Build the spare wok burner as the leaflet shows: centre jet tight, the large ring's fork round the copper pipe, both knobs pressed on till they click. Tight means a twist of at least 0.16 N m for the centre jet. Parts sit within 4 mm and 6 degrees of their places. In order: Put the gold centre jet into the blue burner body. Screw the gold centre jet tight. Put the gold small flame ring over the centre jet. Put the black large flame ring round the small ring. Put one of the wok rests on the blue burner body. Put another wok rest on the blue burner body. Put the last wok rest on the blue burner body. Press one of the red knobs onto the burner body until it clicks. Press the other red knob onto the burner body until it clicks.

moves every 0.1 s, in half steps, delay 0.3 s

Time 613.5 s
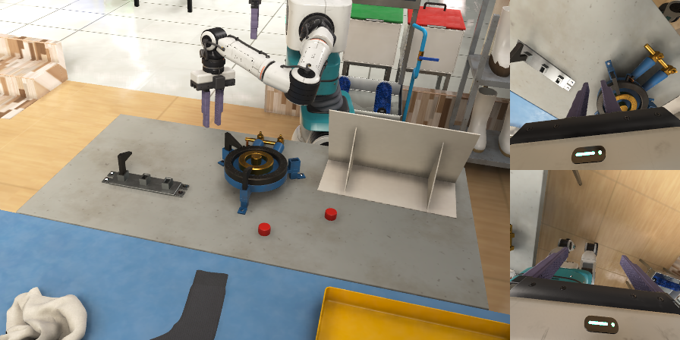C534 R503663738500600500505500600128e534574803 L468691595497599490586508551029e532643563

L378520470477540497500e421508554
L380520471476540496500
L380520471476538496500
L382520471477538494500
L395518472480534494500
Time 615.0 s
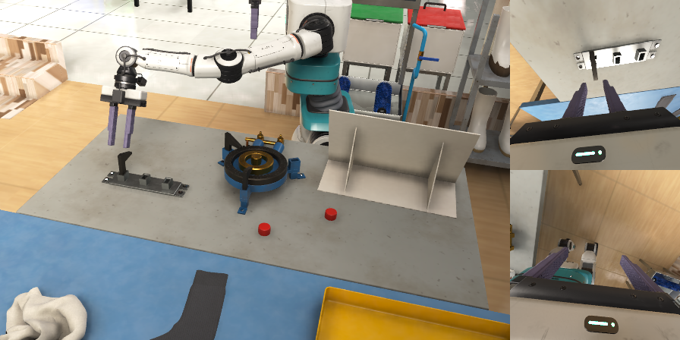C534 R503663738500600500505500600128e534574803 L401702578489589456597500475039e483644604

L499540501
L499532501
L500518500
L500506500
hold
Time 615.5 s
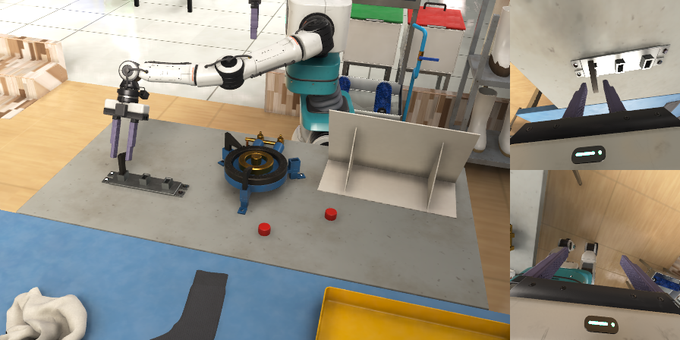C534 R503663738500600500505500600128e534574803 L401714578488589456597500474039e484650605

L500500500500502500461
hold
hold
hold
hold
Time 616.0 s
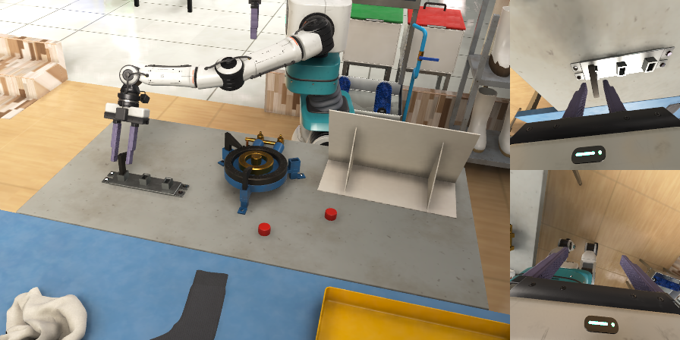C534 R503663738500600500505500600128e534574803 L401716578488589456596500473039e485651605

hold
hold
hold
L499466501
L500432500
L504418499
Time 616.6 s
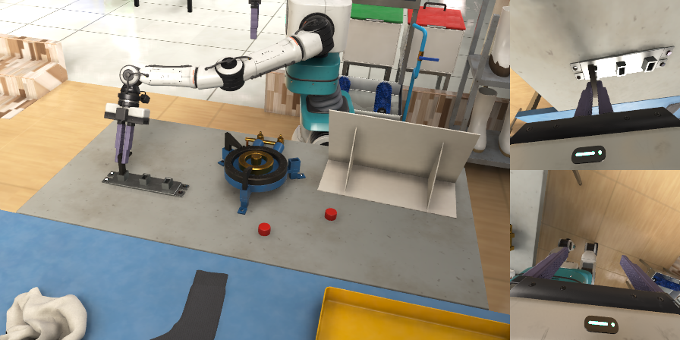C534 R503663738500600500505500600128e534574803 L401716578488589456596500473011e485651605

L514426494
L531436486
L551450474
L573464466
L590476457
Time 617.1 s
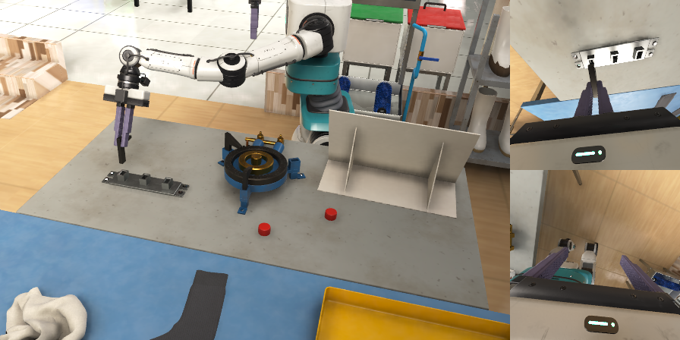C534 R503663738500600500505500600128e534574803 L403699577487589456596501473011e486646600

L600482453
L596486454501498499500
L561490473
hold
hold
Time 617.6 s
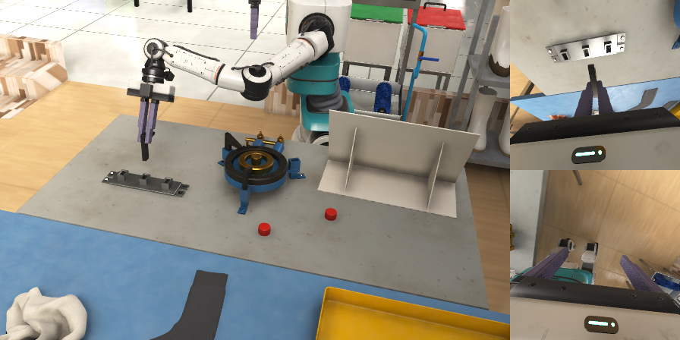C534 R503663737500600500505500600128e534574803 L428691565486589456596501473011e508646575

hold
B499500501
B495500510
B487500526
L504498496 B478499543
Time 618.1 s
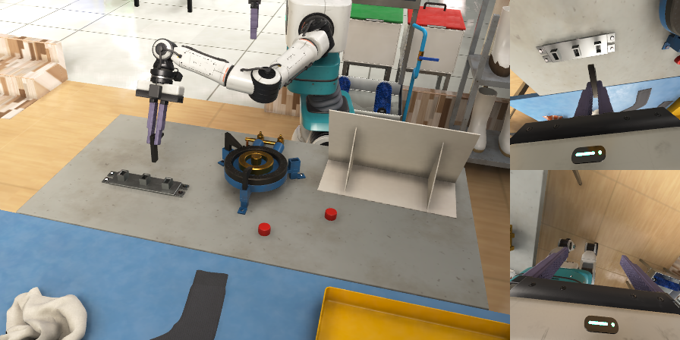C534 R503663738500600500505500600128e534574803 L431691564488589456596500474011e510645574

B471499555
B468498562
R500500500 L503498500 B469498561
L501498501 B473498554
B479499541
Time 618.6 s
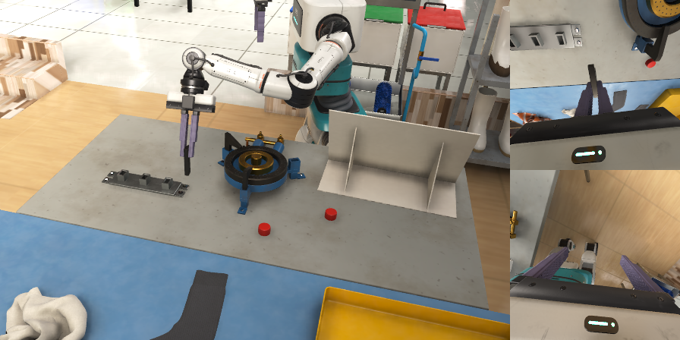C534 R509663728500600500490500600128e530574798 L462691546494589455599501488011e534645568

L496500504 B487500524
L494500503
L494500503
L496498501
R501500501
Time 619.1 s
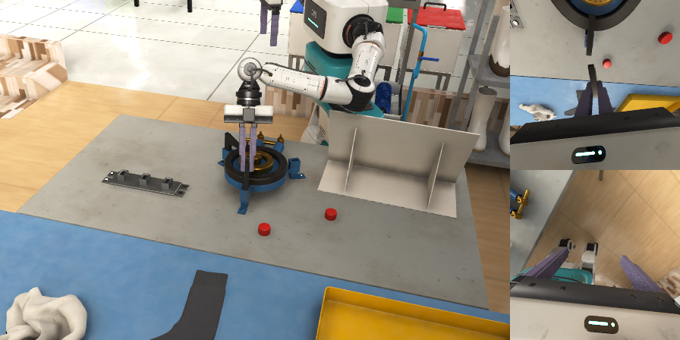C534 R517663719500600500475500597128e526574790 L500691532500589455600501503011e572645564

hold
hold
hold
L521470527510460507500
L544448555520422514500e484480501
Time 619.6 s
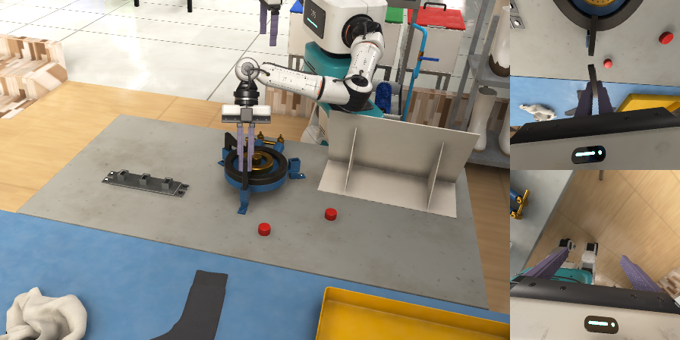C534 R516663719500600500475500597128e526574790 L498691532501589454600501503011e571645564

L558472577521408513500e499472496
L570510592518406507500e518466490
L577530596514404500500e528466489
L578532597513402496500e530474490
L577530599508402491500e528482491
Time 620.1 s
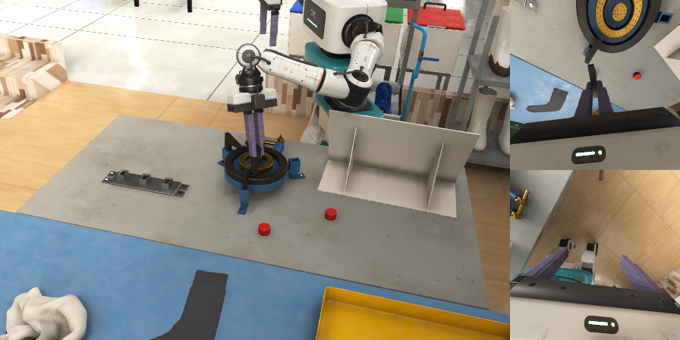C534 R516663719500600500475500597128e526574790 L510686547516595473577505563011e572640564

L575528600506404486500e530488493
L575528600501404479500e524500496
L571526593498412476500e527504496
L544516558499446484500
L516504521500480494500
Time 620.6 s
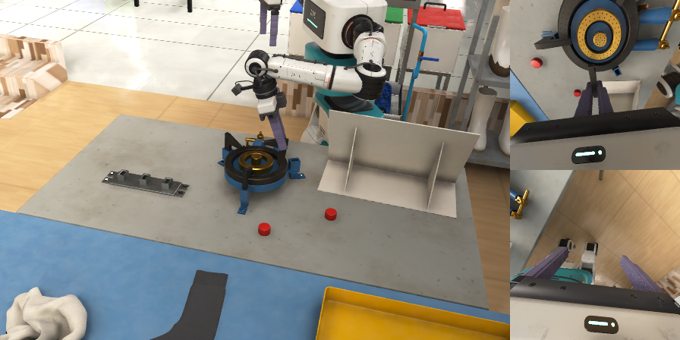C534 R516663719500600500475500597128e526574790 L528694571534594500506498600011e579636562

hold
hold
L504506518501500499500
L509512534
L507514530
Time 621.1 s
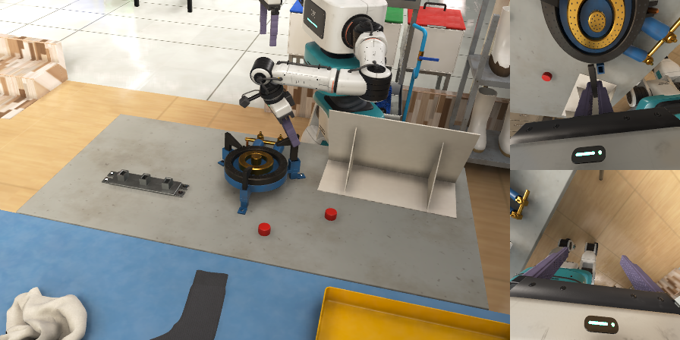C534 R516663719500600500475500597128e526574790 L536697581541590511473500596011e582637561

L504514521
L503516511
L501516504
L500508500
hold
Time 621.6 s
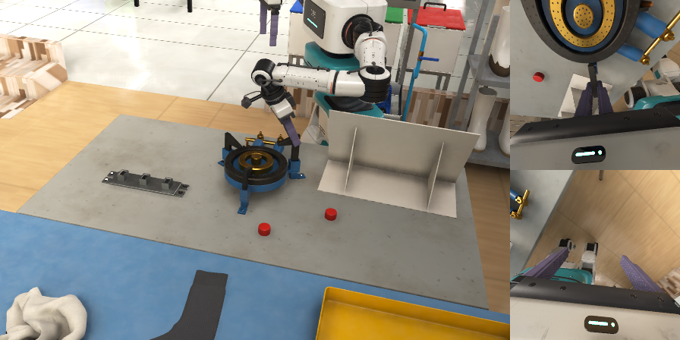C534 R516663719500600500475500597128e526574790 L538700588542590512473500596011e582638561

hold
L500516500
L500532500
L499532501
L500520503
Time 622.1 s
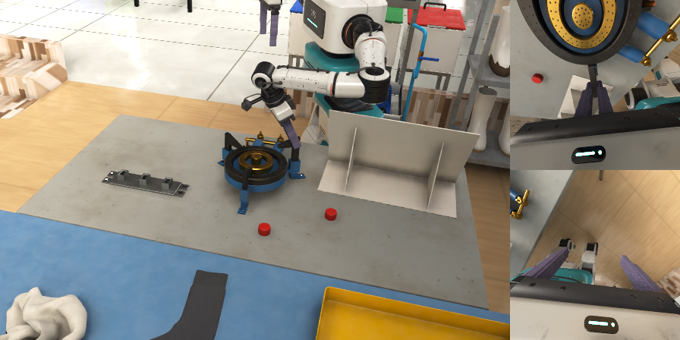C534 R516663719500600500475500597128e526574790 L538703588542590511473500596011e582638561

L500510503
hold
hold
L500500500500500500500
hold
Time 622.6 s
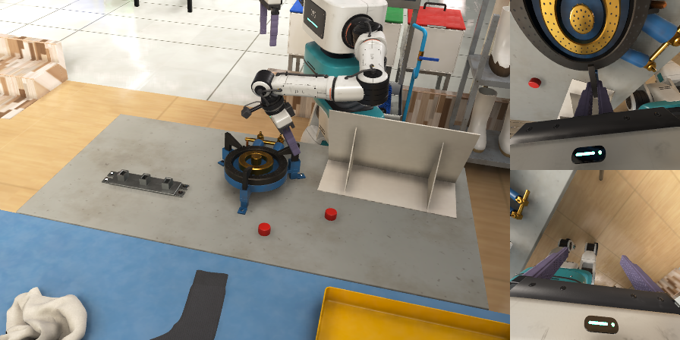C534 R516663719500600500475500597128e526574790 L538708588542590511473500596011e582640561

hold
hold
L500498500
hold
hold
hold
L500498500500500500518
L500500500
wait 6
L500464500501500501500
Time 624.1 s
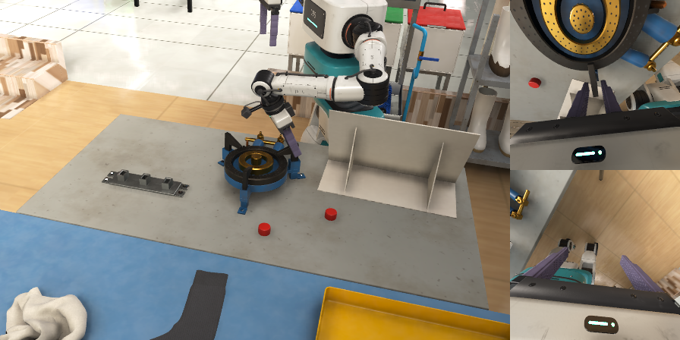C534 R516663719500600500475500597128e526574790 L538708588542590511473500596029e582640561

L497430494500498503500
L489420472494488506500
L480432446489478509530
L471478418486472511500
L464526397483468514500
L461550388483466514500
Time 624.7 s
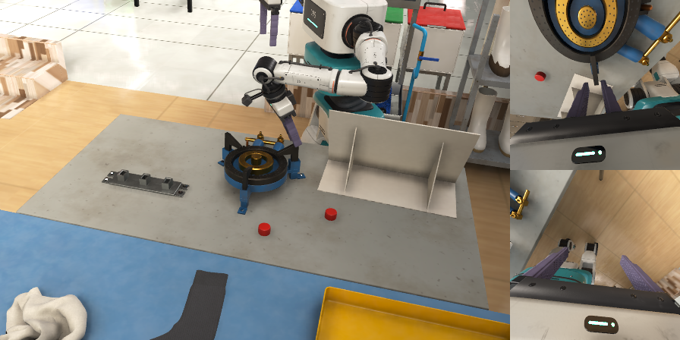C534 R516663719500600500475500597128e526574790 L536694583537592511467502594029e585636561

L460556387485466516500
L460558387486468517500
L460556387485468518500
L458556386485466518500e477508503
L458556386487466518500e466510506
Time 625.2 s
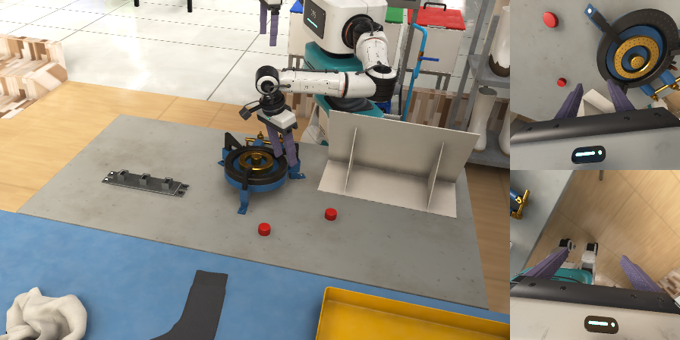C534 R516663719500600500475500597128e526574790 L527701558524597509441507581059e586637561

L460554390490468518500
L464552397490470518500
L476536431492480511500
L490514470494492506500
hold
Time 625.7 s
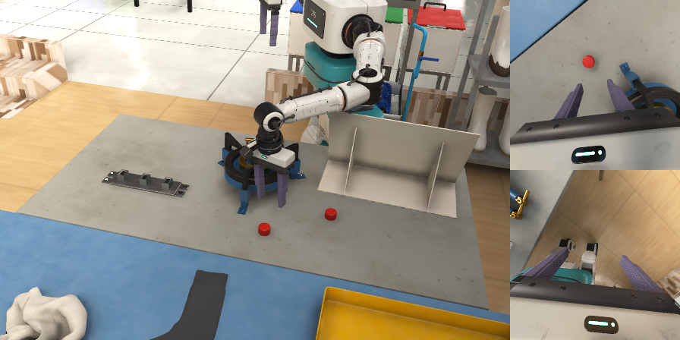C534 R516663719500600500475500597128e526574790 L516715528506600504418503557059e577641562

hold
L500502500
hold
L500510500
L500534500
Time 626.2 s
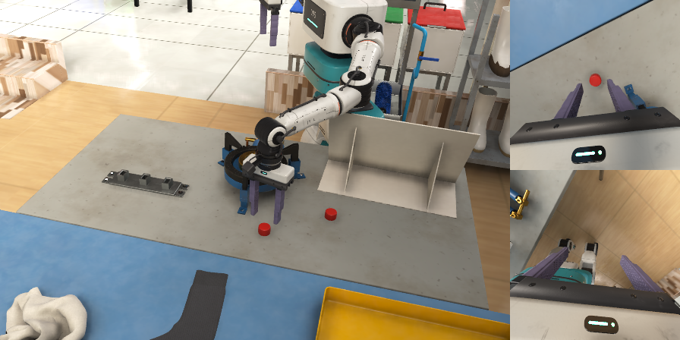C534 R516663719500600500475500597128e526574790 L513720519500600501413499549059e572643564

L497554500499500499500
L497556500
L499542501
L500520500499500501500
hold
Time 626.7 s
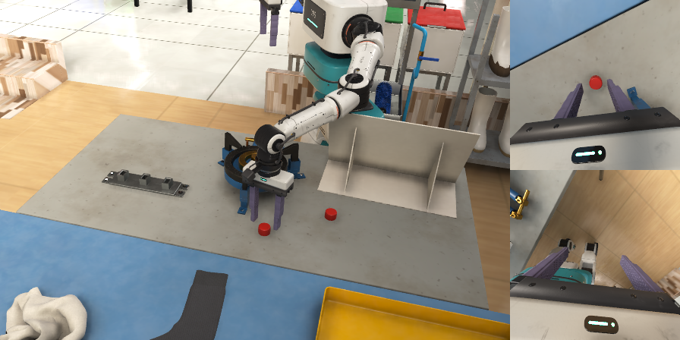C534 R516663719500600500475500597128e526574790 L513727519500600500413500549059e570646565

hold
L500500500500500500460
L500500500500500500460
L500500500500500500460
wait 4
L500500500500500500460
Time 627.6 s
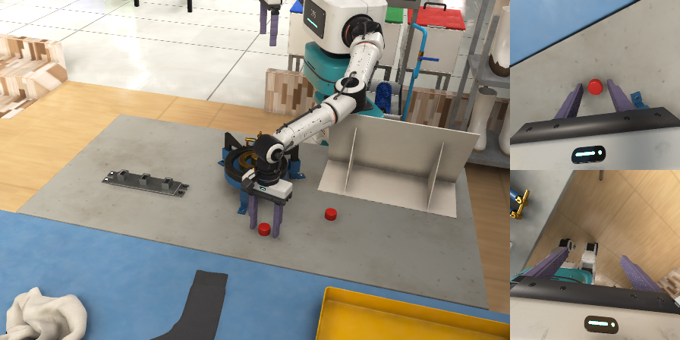C534 R516663719500600500475500597128e526574790 L513732519500600500413500549059e569648566

L500500500500500500490
L499500501500500500490
L499500501500500500490
L500500500
hold
hold
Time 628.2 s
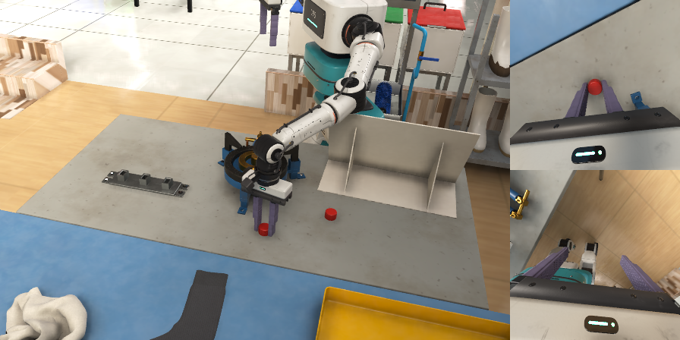C534 R516663719500600500475500597128e526574790 L513732519500600500413500549032e569648566

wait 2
L500460500500502500500
L499420504500506500500
L499400521500522500500
L496400538501538499500e535456487
L497410557501552499500
L500428579501562499500
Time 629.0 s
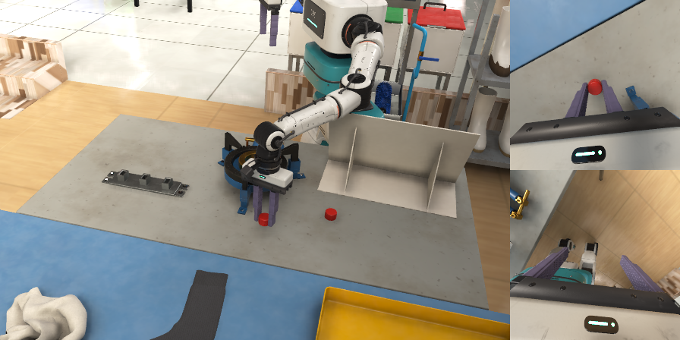C534 R516663719500600500475500597128e526574790 L512721520500600499415500553032e572644564

L502458603501566499500
L503484619501566499500
L505498629503566497500
L505502631504566499500
L505502631504566499500
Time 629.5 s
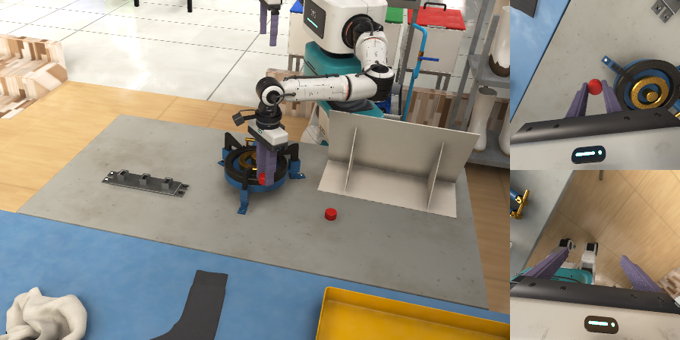C534 R516663719500600500475500597128e526574790 L512702544500600498461502592032e586636561

L505502631503566497500
L505504631501566499500e479500502
L504504633503566500500e469500503
L496508632504566499500e448506507
L488514626503566497500
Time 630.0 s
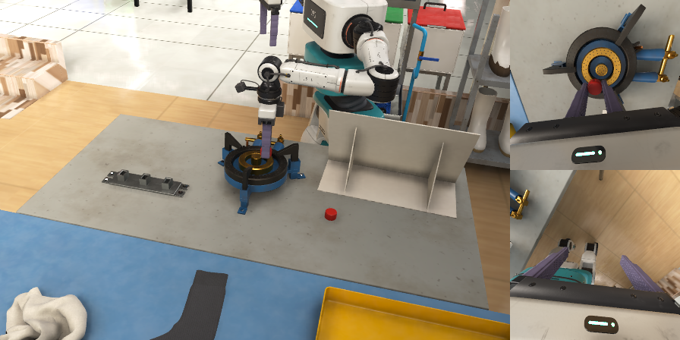C534 R516663719500600500475500597128e526574790 L514702576500600498516502599032e587637561

L472522622501566499500
L460528618501566499500
L453534613503566500500
L451534604501560501500
L471520564501536501500
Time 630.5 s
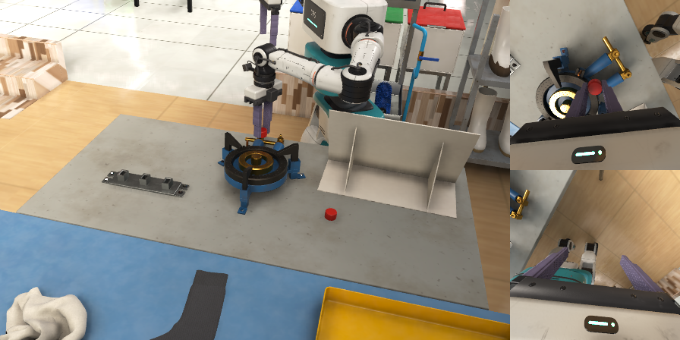C534 R516663719500600500475500597128e526574790 L510705611500600499572501569032e571639564

L490506521501512501500
hold
hold
L516502501e508494494
L531504505e516496490
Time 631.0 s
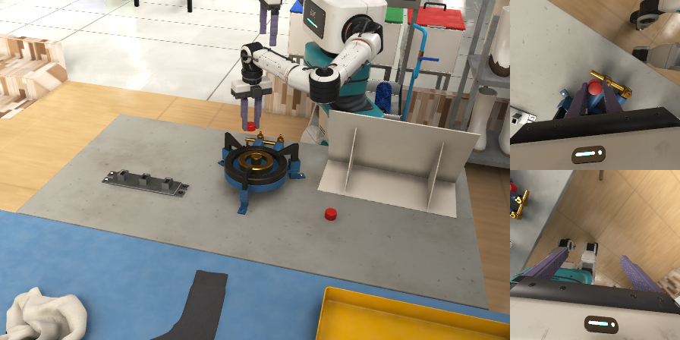C534 R516663719500600500475500597128e526574790 L502711628500600500592500540032e552645573

L535504507e518498487
L533506504501500501500
L523508503
L514512503
L506514503
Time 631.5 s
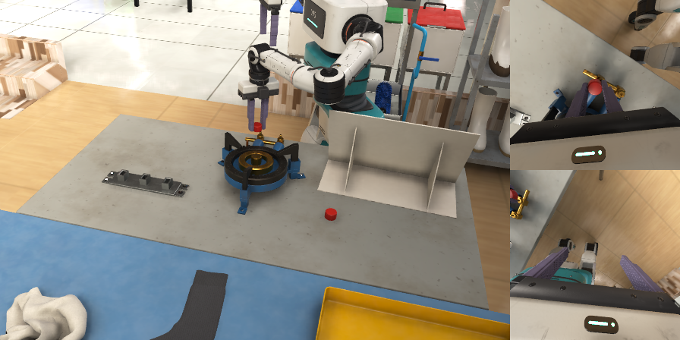C534 R516663719500600500475500597128e526574790 L508712630499600500592501540032e555644571

L500514500
hold
hold
hold
L500504500
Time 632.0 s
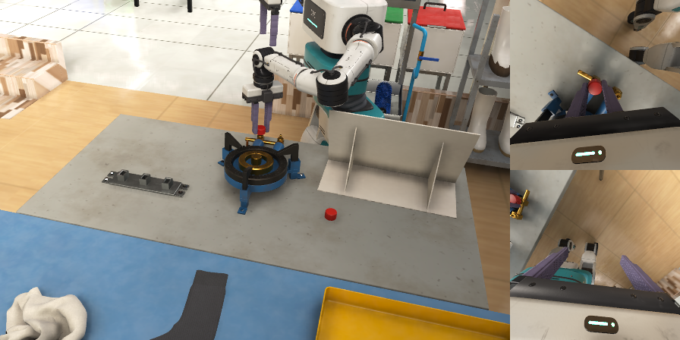C534 R516663719500600500475500597128e526574790 L510715630499600501592500540032e557645570

L500508500
L500510500
L500510500
L500512500
L500512500
L501518499
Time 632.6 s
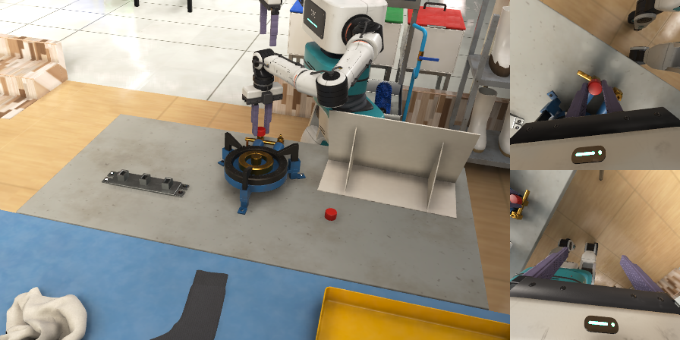C534 R516663719500600500475500597128e526574790 L510717630499600500592501540032e557646570

L501522499
L499502499
hold
L499500499
hold
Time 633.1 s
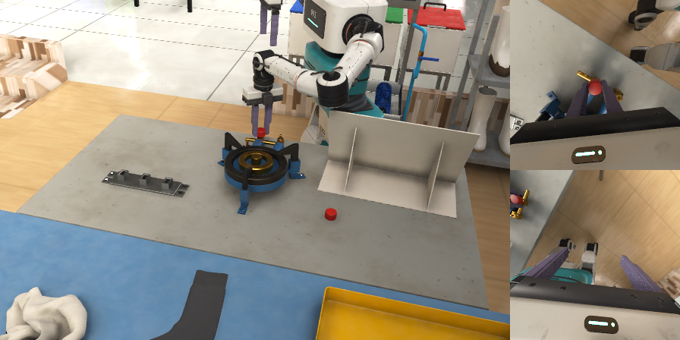C534 R516663719500600500475500597128e526574790 L510717630499600500592501540032e557647571

hold
hold
L500496497
L500494497
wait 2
L500500500
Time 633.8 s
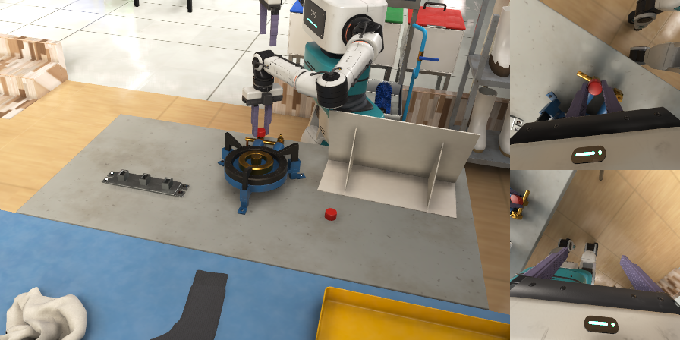C534 R516663719500600500475500597128e526574790 L510717630499600500592501540032e557647570

hold
hold
hold
L500500500500500500515
hold
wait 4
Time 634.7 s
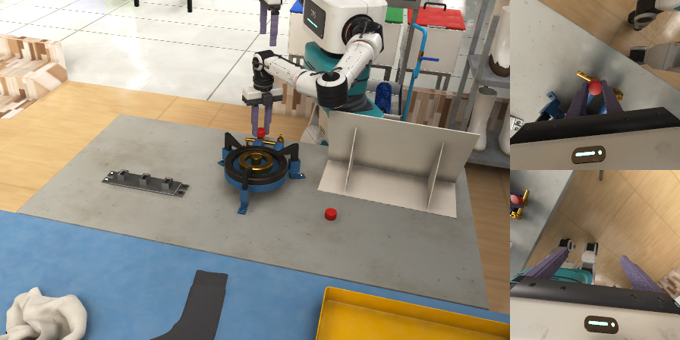C534 R516663719500600500475500597128e526574790 L510717630499600500592501540048e557647571

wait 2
L501460496500498500500
L501424484500494500500
L507426453500484500500
L514444421499472499512
L516456395499464499500
L519462384501460499500
